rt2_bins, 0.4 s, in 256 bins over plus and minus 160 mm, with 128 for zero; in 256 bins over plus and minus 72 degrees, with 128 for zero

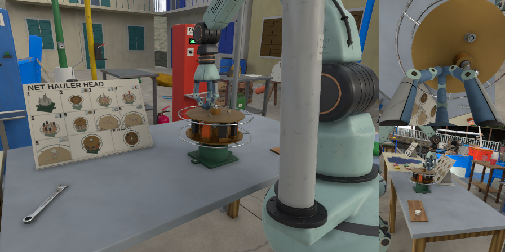R 421 -15 196, -8 0 -100, -62 78 5, 1, tips 0 -8 144, 8 4 145, -7 4 145. Base. Camera -271 539 403, 78 -54 -31, -56 -83 2

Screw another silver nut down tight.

0 128 128 128 125 127 80 255 128 131 127 124 126 126 132 126 126 128 128 128
